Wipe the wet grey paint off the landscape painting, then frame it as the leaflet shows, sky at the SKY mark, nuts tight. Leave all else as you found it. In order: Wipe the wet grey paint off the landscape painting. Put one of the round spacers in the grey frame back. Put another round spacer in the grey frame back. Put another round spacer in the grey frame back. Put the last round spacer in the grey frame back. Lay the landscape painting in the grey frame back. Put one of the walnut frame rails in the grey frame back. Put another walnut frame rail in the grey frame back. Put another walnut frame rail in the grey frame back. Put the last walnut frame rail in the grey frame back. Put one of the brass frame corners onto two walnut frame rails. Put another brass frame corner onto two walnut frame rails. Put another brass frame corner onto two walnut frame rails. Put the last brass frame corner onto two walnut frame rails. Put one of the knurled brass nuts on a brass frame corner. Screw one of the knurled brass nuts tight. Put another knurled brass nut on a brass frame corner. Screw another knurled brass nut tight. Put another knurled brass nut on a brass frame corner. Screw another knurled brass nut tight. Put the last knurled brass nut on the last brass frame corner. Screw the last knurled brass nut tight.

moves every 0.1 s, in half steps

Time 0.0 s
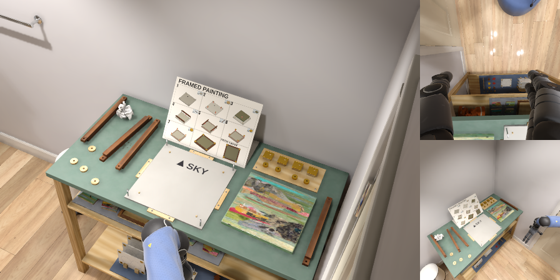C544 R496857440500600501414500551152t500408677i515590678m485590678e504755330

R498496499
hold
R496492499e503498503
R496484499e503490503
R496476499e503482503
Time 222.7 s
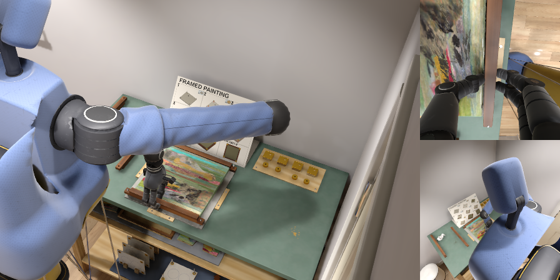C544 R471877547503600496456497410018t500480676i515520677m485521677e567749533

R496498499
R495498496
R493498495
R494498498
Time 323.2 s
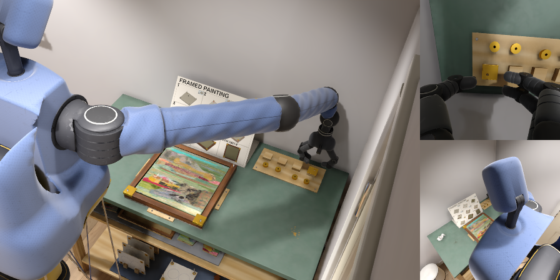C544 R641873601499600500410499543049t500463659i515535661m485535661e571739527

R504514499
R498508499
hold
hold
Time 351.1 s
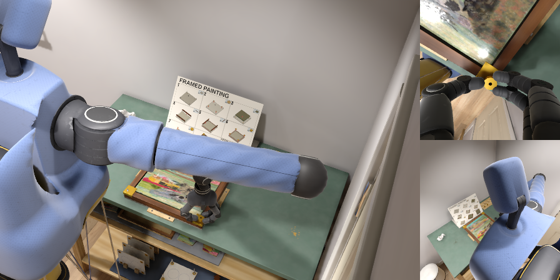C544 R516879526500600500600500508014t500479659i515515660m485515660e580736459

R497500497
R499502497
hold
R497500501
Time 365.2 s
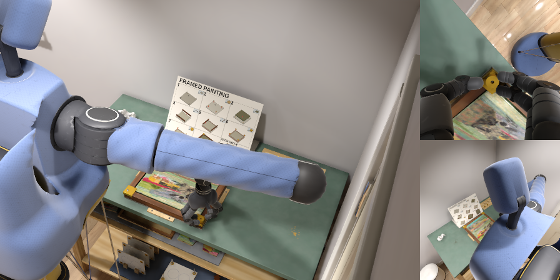C544 R517880526500600500408500462024t500476658i515523660m485523660e580739457

R496498501500402500500
R496498501500402500500e501494498
R496498501500402500500
R495496502500402500500
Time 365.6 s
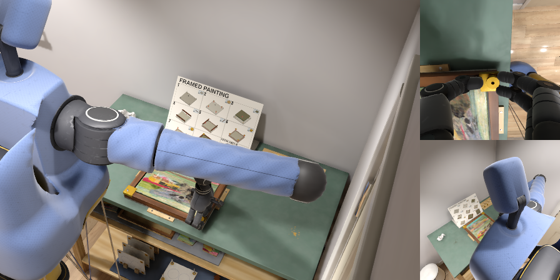C544 R517880527500600500455500411024t500476658i515523660m485523660e580738458

R494496500500404500500
R494496500500404500500e503492497
R494498498500402500500
R496498499500402500500
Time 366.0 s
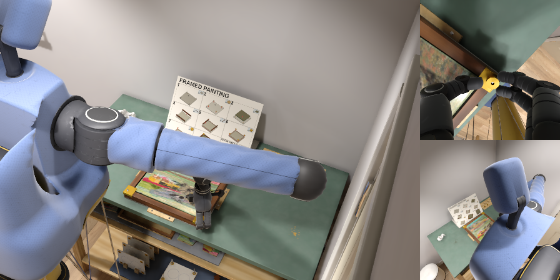C544 R516880527500600500524500403024t500476658i515523660m485523660e580738459

R494498498500404500500
R494496498500404500500e499494496
R494496498500402500500
R496498499500400500500
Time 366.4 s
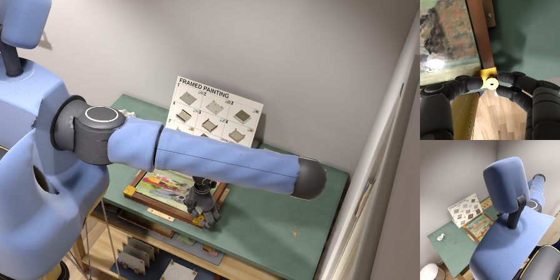C544 R516879527500600500581500442024t500476658i515523660m485523660e580738459

R497500497500400500500t500501500
R498496495500412500500t500505500i500495500m500495500e499494491
R497496497500432500500
R496496499500458500500t500504500i500495500m500495500
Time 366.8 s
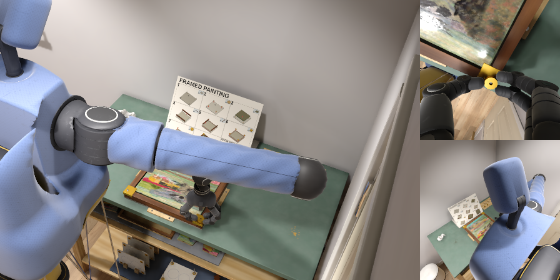C544 R515880526500600500600500500018t500479659i515520660m485520660e580737459

R498498499500482500500t500498500i500495500m500495500
R498498499i500495500m500501500
Rt500499500i500499500m500499500
Rt500503499i500500499m500498499
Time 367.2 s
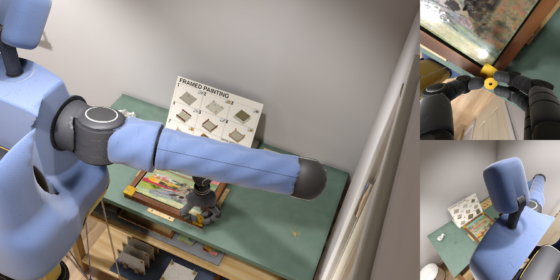C544 R516880526500600500600500509017t500478659i515515660m485519660e580737459

R496498501500512500500t500506497i500498498m500495498
R497496501500532500500t500504498i500499499m500497499
R497496501500560500500t500503499i500498500m500496499
R497496501500584500500t500503499i500498499e499496496
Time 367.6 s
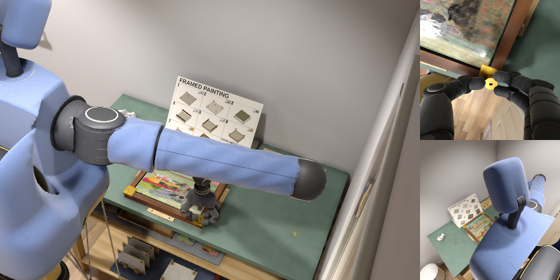C544 R516880526500600500598500478014t500480658i515515659m485518660e580738459

R497498501500596500500t500504498i500497499m500494497
R497498501500598500500t500505498
R497498501500598500500t500505498i500496498m500493497
R497498501498598499500t500506498i500495498m500492497
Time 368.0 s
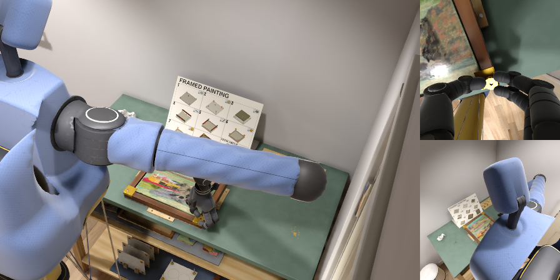C544 R516880526500600500560500420013t500481658i515515659m485518660e580738458

R497498501498600499500t500505498e501498498
R497498503500598500500
R497498503501598498500m500492496
R497498501501598498500
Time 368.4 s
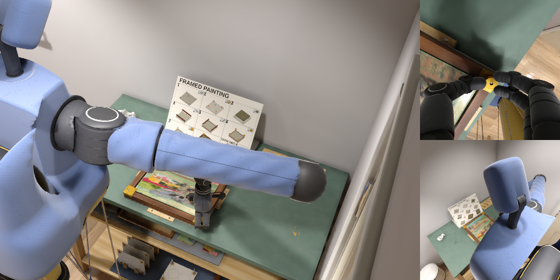C544 R517880526500600500492500400013t500482658i515516660m485518661e580738458

R497498503500598500500e500498494
R499498504500598500500
R499498504500598500500
R499498504500598500500
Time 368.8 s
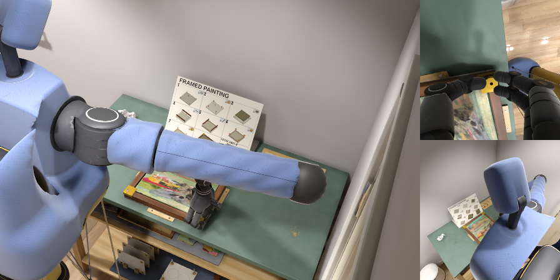C544 R517880526500600500429500429013t500482658i515516660m485518660e580738457

R499498504500598500500e498498493
R499498504501598498500
R499498504501598498500
R499498504500598500500
